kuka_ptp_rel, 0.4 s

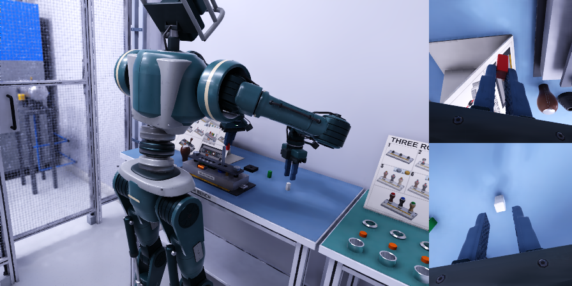R joints 62 58 -80 104 -108 80 75, 428 -285 67, 0 0 -100, -48 -87 0, 30. L joints 100 4 -118 96 -88 78 -21, 410 29 127, 10 28 -95, -94 34 0, 13. Torso joints 491. Base. Camera -655 -759 540, 74 60 -30, 65 -76 8

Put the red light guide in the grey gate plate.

L: PTP_REL {A1 1.01, A2 2.43, A3 -1.70, A4 16.46, A5 0.74, A6 -1.69, A7 27.10}
L: GRIP(0.0)
